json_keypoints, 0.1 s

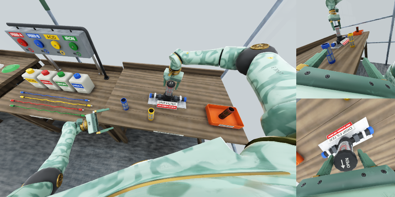R 530 -305 163, 0 0 -100, 65 76 0, 73. L 441 137 84, 5 -100 -7, -90 -2 -44, 110. Base. Camera 110 -21 658, 58 -17 -80, -28 -96 0
{"right": {"points": [529.7, -305.2, 282.7, 500.0, -340.4, 162.5, 560.3, -269.6, 162.8]}, "left": {"points": [434.5, 256.4, 92.8, 382.3, 135.8, 56.1, 499.3, 137.9, 112.7]}, "base": [0.0, 0.0, 0.000]}

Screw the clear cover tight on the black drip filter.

{"right": {"points": [530.2, -305.2, 282.2, 512.7, -324.4, 162.1, 548.6, -285.5, 162.3]}}
